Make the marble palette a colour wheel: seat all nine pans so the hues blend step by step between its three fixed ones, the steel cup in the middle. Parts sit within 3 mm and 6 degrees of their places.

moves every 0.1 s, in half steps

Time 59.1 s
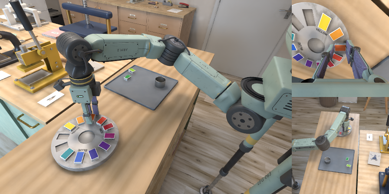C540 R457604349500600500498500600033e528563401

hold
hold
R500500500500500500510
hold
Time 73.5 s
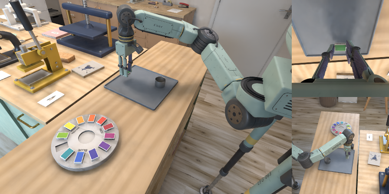C540 R482599419500600500443500418033e570562429

R471470430501508499500
R465484412500510500500
R462494403500512500500
R463500405500512500500
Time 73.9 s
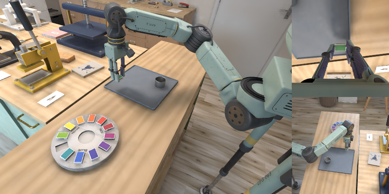C540 R474595400500600501437501423033e560558424

R460500402499512501500
R462500403499512501500
R460500402500512500500
R460500405500512500500
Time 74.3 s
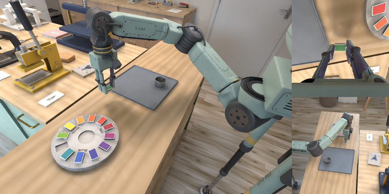C540 R467595382500600500431500428033e547556415

R462500403499510501500
R462500403499510501500
R460500402500512500500
R460500402500512500500
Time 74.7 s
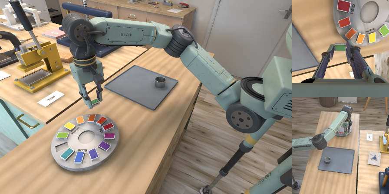C540 R457595358501600500424501435033e534555403

R460500402499512501500
R462500403499512501500
R462500403499512501500
R462502406500512500500
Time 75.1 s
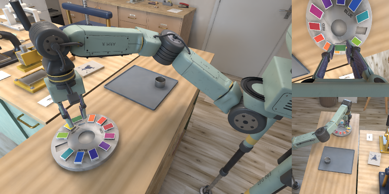C540 R448595337501600500418500442033e523555387

R463506410500510500500
R469512419500508503500
R477520442500508503500
R486524466
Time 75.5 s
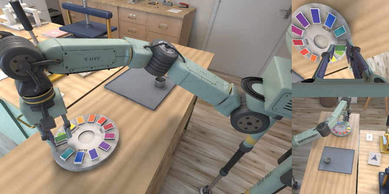C540 R442599321501600500415501448033e515557372

R492518486499502501500
R499506496500502500500
hold
hold
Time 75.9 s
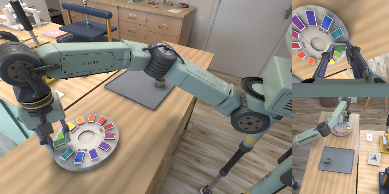C540 R442600320500600500414500449033e514558370

R500508500
R500514500e506496506
R501516501e504498507
R501512501
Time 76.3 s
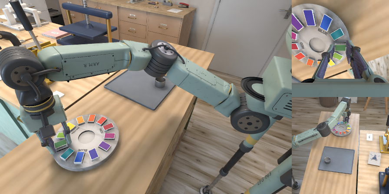C540 R442603320500600500414500449033e514558371

R500514500
R499510499
R500506500
R500502500
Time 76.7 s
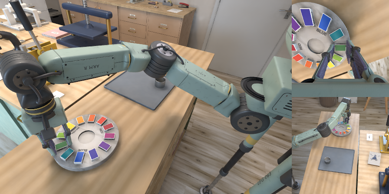C540 R442605320501600500414500448033e514559371

hold
hold
R500500500499500501510
hold
hold
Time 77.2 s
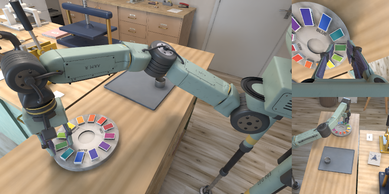C540 R442605320500600499414500448042e514559372

hold
hold
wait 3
R500478500
R503458503
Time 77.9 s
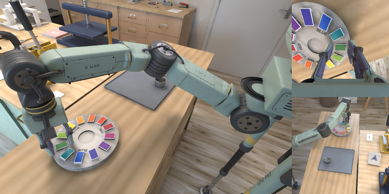C540 R441603320500600499414500449044e514559372

R519458520
R536472540501500499519
R551484562
R563494570500500500500
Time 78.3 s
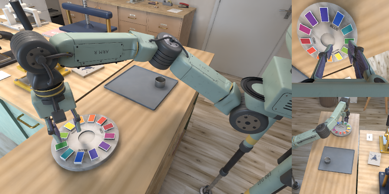C540 R449596328500600500414500448048e520554380

R570498577e554498598
R568498579e551514593
R570500580e557512587
R567502577
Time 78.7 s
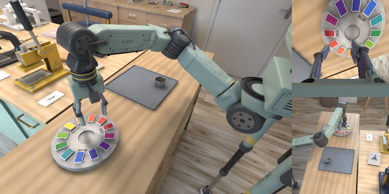C540 R462596343499600500414499448063e532555401

R571500579
R570500577
R567500577
R567500577
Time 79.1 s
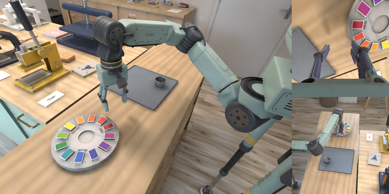C540 R479596361499600500414499448063e549555416

R568502579
R570502580
R570500580e588510542
R570500577e596500533
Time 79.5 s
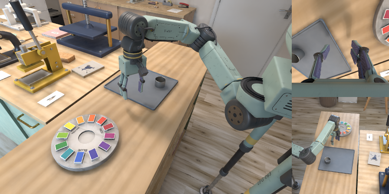C540 R494596378499600500414499448062e568558427

R568500576e593504527
R567500577
R568500579
R567500575e585520515
